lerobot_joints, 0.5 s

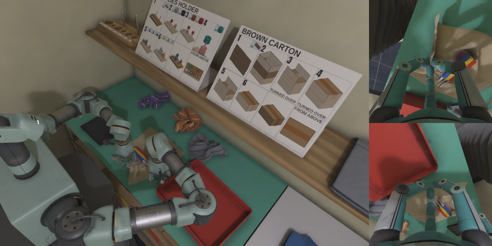R joints 86 36 -85 121 -130 115 109, 415 -135 100, 0 0 -100, -46 89 0, 10, tips 0 -13 147, 11 7 147, -11 7 147. L joints 75 25 -82 123 -142 122 117, 380 68 53, 0 0 -100, 45 89 0, 1, tips 0 9 144, 7 -5 143, -7 -5 143. Torso joints 294. Base. Camera 47 -579 1043, 53 46 -71, 70 -71 6
{"right_j1.pos": 85.9, "right_j2.pos": 36.3, "right_j3.pos": -84.9, "right_j4.pos": 120.8, "right_j5.pos": -130.1, "right_j6.pos": 115.0, "right_j7.pos": 108.7, "right_grip.pos": 7, "right_thumb_x.pos": 0.0, "right_thumb_y.pos": -13.3, "right_thumb_z.pos": 146.8, "right_index_x.pos": 11.4, "right_index_y.pos": 6.6, "right_index_z.pos": 146.7, "right_middle_x.pos": -11.4, "right_middle_y.pos": 6.8, "right_middle_z.pos": 147.0, "left_j1.pos": 75.3, "left_j2.pos": 25.3, "left_j3.pos": -82.1, "left_j4.pos": 122.5, "left_j5.pos": -142.5, "left_j6.pos": 121.7, "left_j7.pos": 117.1, "left_grip.pos": 0, "left_thumb_x.pos": 0.0, "left_thumb_y.pos": 8.6, "left_thumb_z.pos": 143.7, "left_index_x.pos": 6.6, "left_index_y.pos": -4.6, "left_index_z.pos": 143.4, "left_middle_x.pos": -6.7, "left_middle_y.pos": -4.5, "left_middle_z.pos": 143.4, "t1.pos": 294.3, "forward.pos": 0.0, "left.pos": 0.0, "turn_left.pos": 0.0}

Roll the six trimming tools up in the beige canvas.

{"right_j1.pos": 85.9, "right_j2.pos": 36.3, "right_j3.pos": -84.9, "right_j4.pos": 120.8, "right_j5.pos": -130.1, "right_j6.pos": 115.0, "right_j7.pos": 108.7, "right_grip.pos": 7, "right_thumb_x.pos": 0.0, "right_thumb_y.pos": -13.7, "right_thumb_z.pos": 146.3, "right_index_x.pos": 11.7, "right_index_y.pos": 6.4, "right_index_z.pos": 146.5, "right_middle_x.pos": -11.9, "right_middle_y.pos": 6.9, "right_middle_z.pos": 146.5, "left_j1.pos": 77.3, "left_j2.pos": 25.9, "left_j3.pos": -81.4, "left_j4.pos": 119.2, "left_j5.pos": -137.7, "left_j6.pos": 120.7, "left_j7.pos": 109.4, "left_grip.pos": 24, "left_thumb_x.pos": 0.0, "left_thumb_y.pos": -17.8, "left_thumb_z.pos": 124.3, "left_index_x.pos": -24.5, "left_index_y.pos": 14.5, "left_index_z.pos": 111.8, "left_middle_x.pos": 24.8, "left_middle_y.pos": 14.6, "left_middle_z.pos": 111.8, "t1.pos": 294.3, "forward.pos": 0.1, "left.pos": 0.1, "turn_left.pos": 0.0}
